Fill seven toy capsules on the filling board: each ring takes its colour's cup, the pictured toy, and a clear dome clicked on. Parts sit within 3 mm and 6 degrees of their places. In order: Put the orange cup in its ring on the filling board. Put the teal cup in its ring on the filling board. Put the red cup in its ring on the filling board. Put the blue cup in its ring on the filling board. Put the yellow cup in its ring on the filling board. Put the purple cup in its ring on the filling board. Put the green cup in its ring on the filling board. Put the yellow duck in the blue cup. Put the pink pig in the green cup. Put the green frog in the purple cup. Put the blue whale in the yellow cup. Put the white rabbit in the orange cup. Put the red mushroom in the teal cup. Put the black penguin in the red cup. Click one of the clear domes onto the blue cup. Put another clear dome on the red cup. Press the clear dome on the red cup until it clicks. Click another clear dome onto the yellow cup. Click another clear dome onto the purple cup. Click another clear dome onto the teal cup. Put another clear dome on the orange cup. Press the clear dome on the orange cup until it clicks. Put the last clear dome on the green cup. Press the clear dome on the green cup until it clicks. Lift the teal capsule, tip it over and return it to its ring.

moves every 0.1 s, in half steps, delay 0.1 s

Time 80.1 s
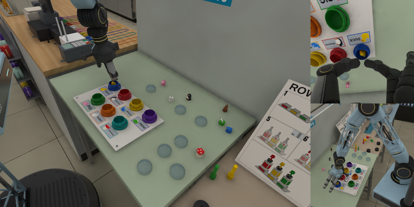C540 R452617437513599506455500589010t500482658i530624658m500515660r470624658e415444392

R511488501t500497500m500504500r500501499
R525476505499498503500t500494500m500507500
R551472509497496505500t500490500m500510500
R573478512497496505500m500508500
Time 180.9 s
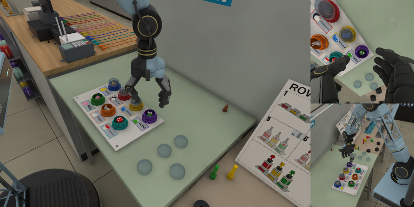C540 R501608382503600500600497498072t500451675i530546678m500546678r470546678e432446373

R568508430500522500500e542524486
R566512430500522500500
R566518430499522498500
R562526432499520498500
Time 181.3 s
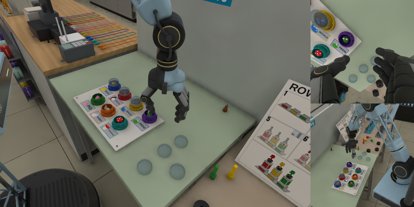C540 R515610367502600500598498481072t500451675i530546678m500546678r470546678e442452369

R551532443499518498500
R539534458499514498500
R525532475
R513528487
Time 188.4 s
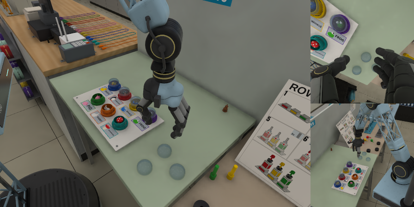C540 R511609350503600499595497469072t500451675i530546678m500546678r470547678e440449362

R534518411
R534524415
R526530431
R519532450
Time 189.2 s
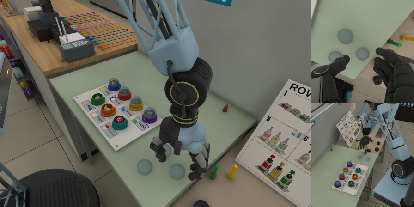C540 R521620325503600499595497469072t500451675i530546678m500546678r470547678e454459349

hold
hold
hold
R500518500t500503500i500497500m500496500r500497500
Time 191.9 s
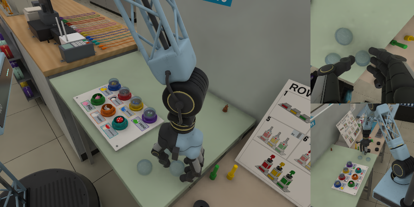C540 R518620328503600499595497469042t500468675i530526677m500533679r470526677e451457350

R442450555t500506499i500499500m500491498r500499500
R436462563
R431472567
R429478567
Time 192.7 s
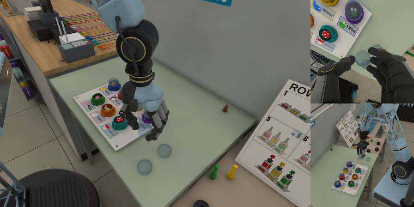C540 R489608356503600499595496469042t500468675i530525677m500533679r470525677e426440364

R428506570
R429510567
R441514557
R452518545
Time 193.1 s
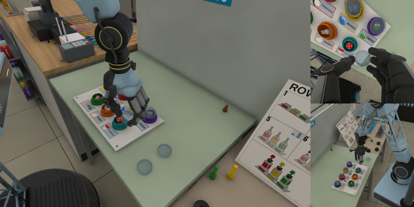C540 R474610370503600499595496469042t500468675i530525677m500533679r470525677e419438370

R468520531
R481520519
R490514509
R497508503
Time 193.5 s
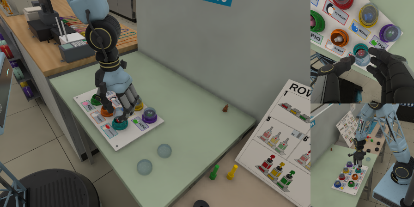C540 R469614375503600499595497469042t500468675i530525677m500533679r470525677e420439374

hold
hold
hold
R501512502
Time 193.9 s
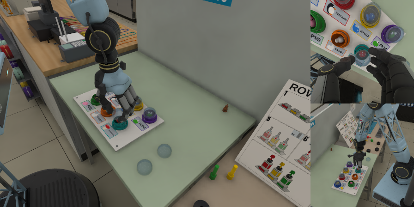C540 R469614375503600499595497469043t500467676i530525677m500534679r470525677e420439373

R501524504
R501526502i500499500m500489498r500499500
R500518500
R498512501
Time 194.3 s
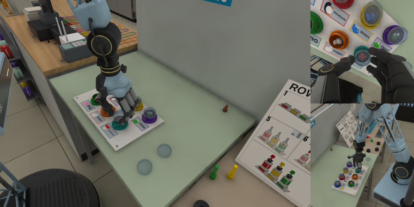C540 R469619375503600499595497468043t500467676i530525677m500534679r470525677e425442374

R498512501
R500514500
R499514498m500490498
hold
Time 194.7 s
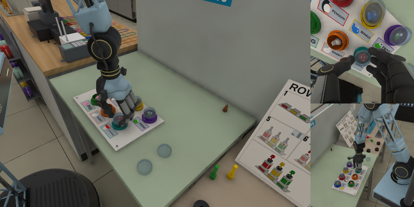C540 R469621375503600499595497469043t500467676i530524677m500534679r470524677e427443375

R500510500
hold
hold
R501502497
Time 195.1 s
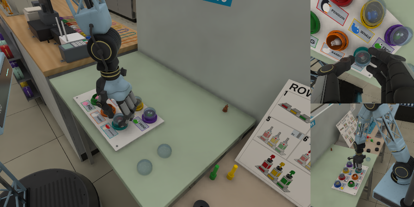C540 R468621375503600499595497469043t500467675i530524677m500534679r470524677e427444375

R501496497
R499498496t500507499m500489498
R499500496
hold
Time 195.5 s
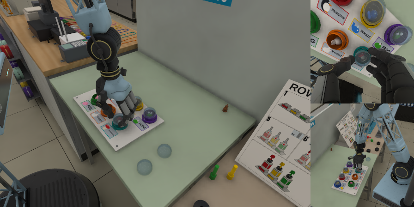C540 R468621374503600499595497469043t500467676i530524677m500534679r470524677e427443374

R499502498
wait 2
Rt500505499m500492498
Rt500502500m500497500
Rt500499500m500501500
Ri500501500r500501500
Rt500499500i500502500m500501500r500502500
Rt500499500m500501500
Rt500497500i500504500m500503500r500504500
Rt500492500i500509501m500507500r500509501
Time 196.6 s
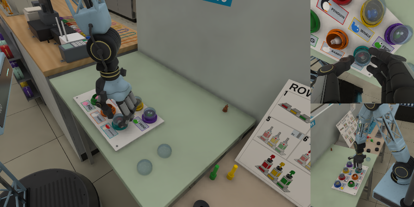C540 R468621374503600499595497469047t500465676i530526677m500536679r470526677e427443374

Rt500488500i500514501m500509500r500514501
Rt500488500i500515501m500510500r500515501
Rt500491500i500513500m500508499r500513500
Rt500495500m500504499
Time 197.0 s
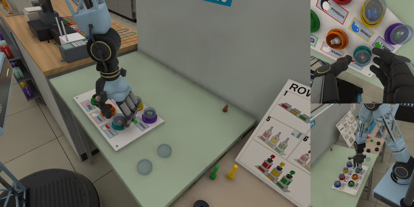C540 R468621374503600499595497469068t500454676i530540678m500546679r470540678e427443374

Rm500500499
hold
Rm500499500
hold
R500498500
R500492500
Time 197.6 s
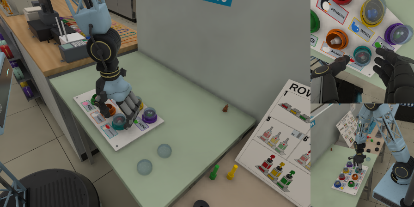C540 R468621374503600499595497469072t500451676i530546678m500547678r470546678e427443374

R500486500
R500476500
R501466497
R510464484
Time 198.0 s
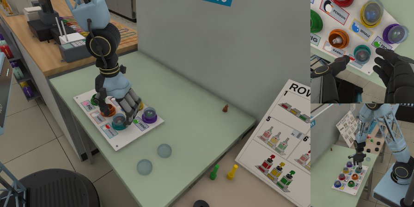C540 R469615374503600499595497469072t500451676i530546678m500547678r470546678e422440373

R519468467
R534476443
R544484427
R547492419
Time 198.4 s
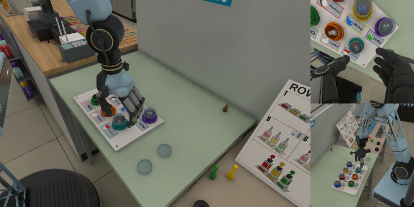C540 R476610361503600499595497469072t500451676i530546678m500547678r470546678e421438366

R547498417
R547504417
R547508417
R547516419
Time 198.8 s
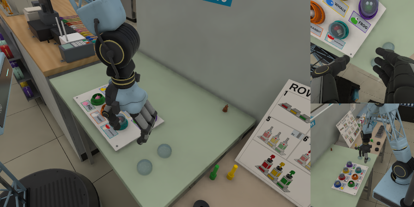C540 R487611343503600500595497469072t500451676i530546678m500547678r470546678e429441357

R544522423e546526468
R538528435
R527530453
R516530472
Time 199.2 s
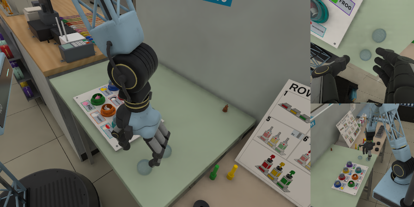C540 R494617331502600500595498469072t500451676i530546678m500547678r470546678e439446350

R510526484
R504518492
R499508498
hold
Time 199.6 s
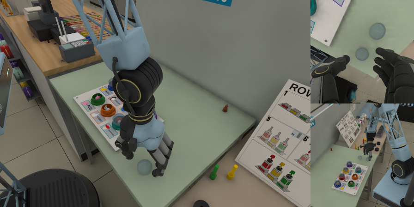C540 R495621329503600499595497469072t500451676i530546678m500547678r470546678e443449348

hold
hold
R500518500t500502500i500498500m500498500r500498500
R500536500t500505500i500495500m500495500r500495500
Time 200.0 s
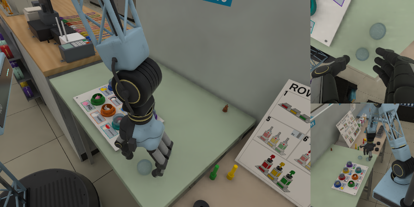C540 R495623329503600499595497469071t500452676i530545678m500546678r470545678e444450348

R500538500t500509500i500491500m500492500r500491500
R499528498t500511500i500489500m500489500r500489500
R498518501t500512500i500489500m500488500r500489500
R500510500t500512500i500489500m500488500r500489500
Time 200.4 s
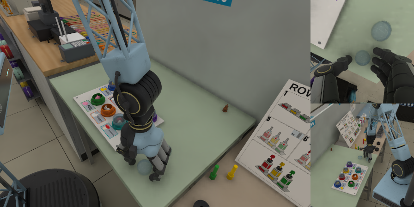C540 R495629329503600499595497469048t500463676i530533678m500534678r470533678e449454346

R500504500t500503499i500499500m500499500r500499500
Rt500504498i500500499m500499499r500500499
Rt500507498i500500499m500497499r500500499
Rm500496499
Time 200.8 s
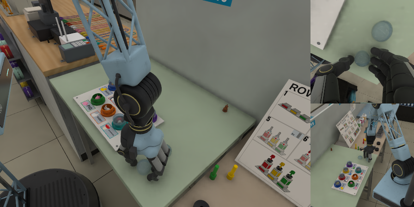C540 R495629329503600499595497469046t500465675i530531677m500535678r470531677e449454346

Rt500507499i500497500m500494499r500498500
Rr500497500
Rm500493499
R500496500t500506499i500498500m500492499
R500486500r500499500
R496468506500498500500r500499500
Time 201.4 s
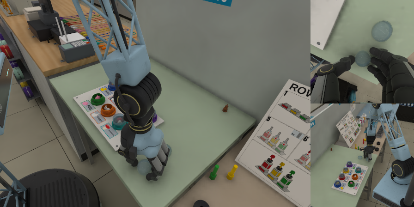C540 R495628329503600499595497469044t500468675i530528677m500535678r470528677e448453346

R490452514500494500500
R479442532500490500500t500506499i500499500m500490498r500499500
R467442553500486500500
R455450569500482500500
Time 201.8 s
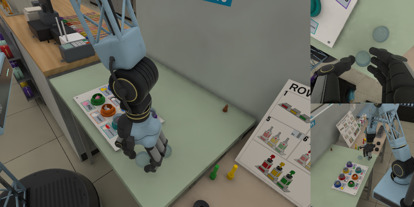C540 R490617336503600500597497475044t500468675i530527677m500535678r470527677e436445351

R450462579498480501500
R446472585499480503500
R444478588501480502500
R444484586501480502500
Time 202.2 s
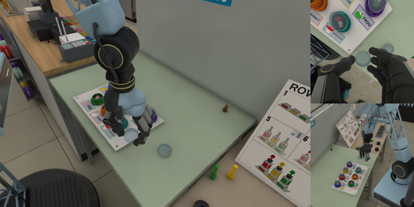C540 R479610354503600499599497490043t500468676i530527677m500535678r470527677e423438359

R444490586500480500500
R443496590500480500500
R442500588501480502500
R444504588503480501500
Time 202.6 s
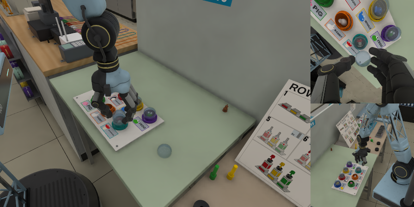C540 R466608373503600499600497505043t500468676i530527677m500535678r470527677e414435367

R446510585503480501500
R450514573501482502500
R460518559501486502500
R475520540502492499500
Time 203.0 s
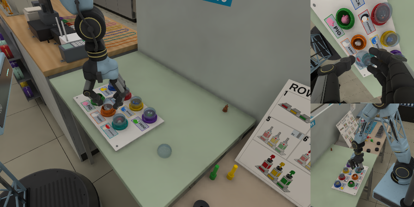C540 R456611387503600500598497518043t500468676i530527677m500535678r470527677e411436375

R487518523502496499500
R493514511
R497510503
hold
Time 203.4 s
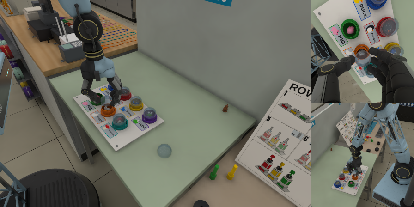C540 R453614392503600500598497521043t500468676i530527677m500535678r470527677e413437377

R500500500
hold
hold
R500512500
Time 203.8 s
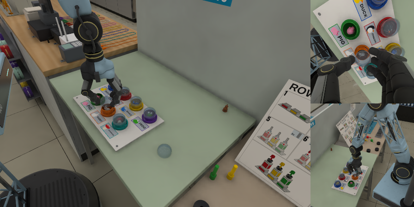C540 R453615392503600501598497520044t500468676i530527677m500535679r470527677e413437377

R500522500
R500524500
R500518500
R500512500
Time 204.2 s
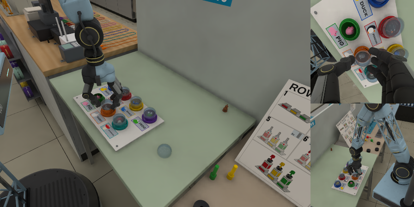C540 R453619392503600501598497520045t500467676i530527677m500535679r470527677e417440379

R500512500
R500514500
R500512500
R500508500
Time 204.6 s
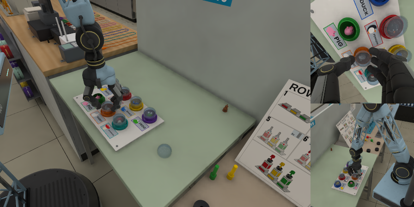C540 R453621392503600501598497520045t500467676i530527677m500535678r470527677e420442380

hold
hold
R500502500t500503499m500495499
R500498500t500499500m500499500
Ri500501500m500501500r500501500
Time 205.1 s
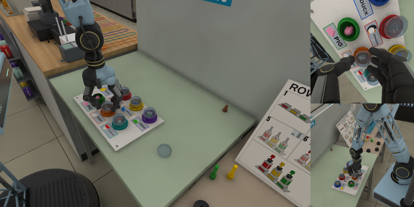C540 R453621392503600501598497520046t500466676i530527677m500536678r470527677e419441380

R500498500
R500494500t500499500i500502500m500501500r500502500
R500486500i500502500m500501500r500502500
R502470499501500496500t500494500i500506500m500505500r500506500
